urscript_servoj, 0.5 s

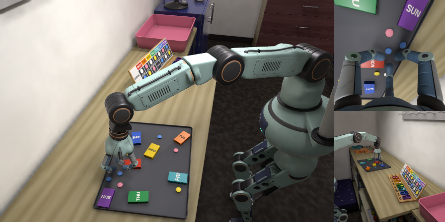R joints -34 68 34 -2 64 39, 583 428 40, 8 11 -99, 99 -9 7, 22, tips 0 -19 132, 16 10 133, -16 10 133. Torso joints 272. Base. Camera 305 907 741, 17 -75 -64, -98 -22 0
servoj([-0.5990, 1.1835, 0.5858, -0.0325, 1.1241, 0.6844])
rq_move(216)
set_thumb([0.000, -0.019, 0.132])
set_index([0.016, 0.010, 0.133])
set_middle([-0.016, 0.010, 0.133])
set_torso([0.272])
set_base([0.000, 0.000, 0.0000])

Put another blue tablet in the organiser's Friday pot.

servoj([-0.6028, 1.2061, 0.5552, -0.0315, 1.1289, 0.6875])
set_index([0.017, 0.009, 0.133])
